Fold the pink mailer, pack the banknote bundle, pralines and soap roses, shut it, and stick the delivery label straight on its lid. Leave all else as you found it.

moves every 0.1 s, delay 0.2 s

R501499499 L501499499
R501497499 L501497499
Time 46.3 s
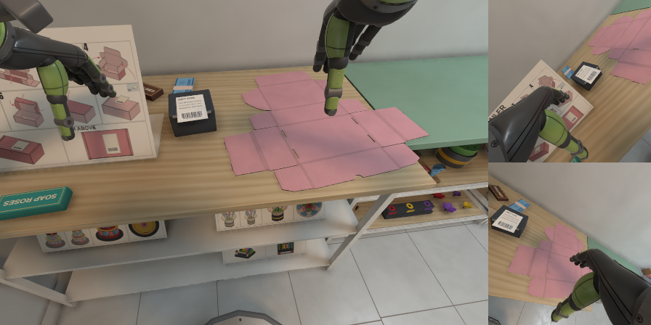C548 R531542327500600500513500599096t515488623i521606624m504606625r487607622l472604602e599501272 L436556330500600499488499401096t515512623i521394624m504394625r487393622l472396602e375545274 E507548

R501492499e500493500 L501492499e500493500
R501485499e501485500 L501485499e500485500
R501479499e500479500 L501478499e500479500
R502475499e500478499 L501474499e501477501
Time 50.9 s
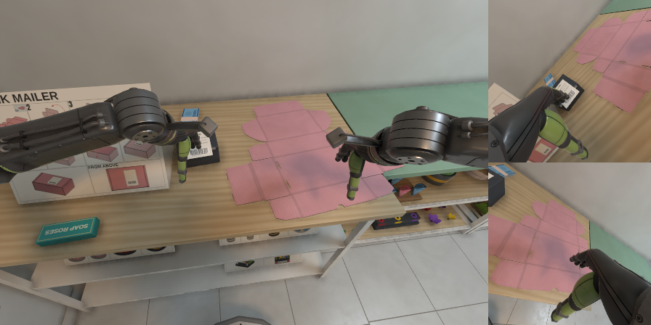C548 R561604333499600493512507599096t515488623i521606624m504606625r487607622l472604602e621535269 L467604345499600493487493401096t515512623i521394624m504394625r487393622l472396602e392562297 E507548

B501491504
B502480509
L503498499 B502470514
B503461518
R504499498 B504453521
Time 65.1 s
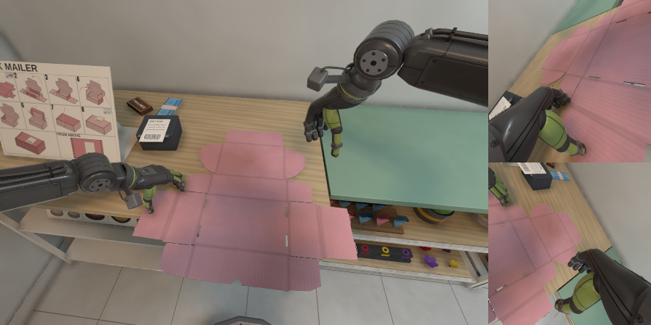C548 R547589343512595471464531588071t515504624i521590625m504590625r487590622l472592608e607533286 L445639340500600499433499425088t514506624i521403625m504404625r488403622l472403606e376560277 E507548

R502507457503484503500i500504500m500504500r500504500l500504498e523505473 Lt506483502i500501501
R502511462503484504500t500492499i500505500m500508500r500508500l500507497
R503515470503485505500i500505500 Lt506482502i500502501
R504518483504487507500t500496500 Lm499501501
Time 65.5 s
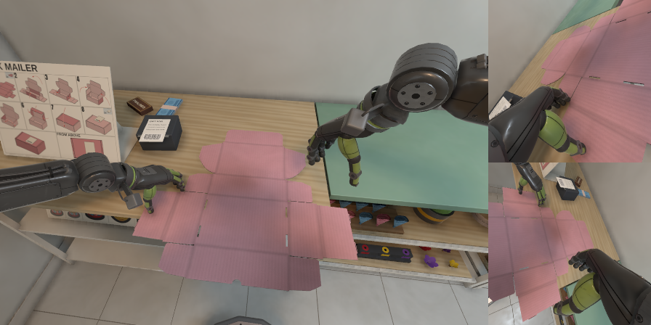C548 R547590324515597480442525578086t515497624i521597625m504597625r487597622l472596607e618535274 L445639340500600499433499426088t514505624i521403625m504403625r488403622l472403606e376560277 E507548

R506521498504488510500i500502500 Lt507482502
R507523508504488512500t500497499i500504499m500504500r500504500l499504498 Lt507481501m499502500
R506523513504489514500 Li500503500
R505524514504490515500 Lt507480501
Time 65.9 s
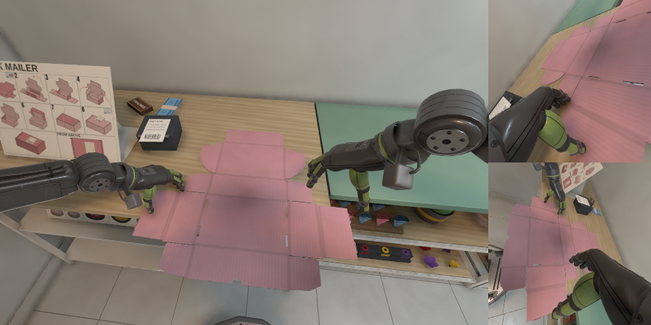C548 R549598316508599489425513565096t515491624i521603625m504603625r487603622l473600604e626543264 L445639340500600499433499426087t514505624i521403625m504403626r488403622l472403606e376560277 E507548

R503524514504491516500 Lt507480502m499503501
R501525514503492516500 Lt507480502i499504501
R500526514503492516500 Lt508479502
R499526515502493515500 Lm500504501
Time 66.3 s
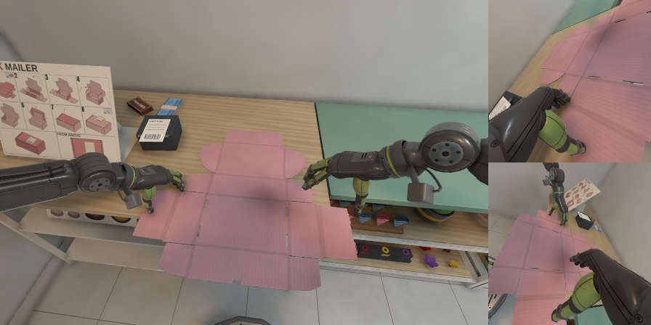C548 R550608321487599495415492553096t515488623i521606624m504606625r487607622l472604603e629553259 L444639340500600499433499426087t514504624i521403625m504402625r488403622l472403606e376560277 E507548

R497526515501495513500 Lt508478502
R494526516499499507500e490517515
R491526517496504498500 Lt508477502i500504501
R489524519493508492500 Lt508476502
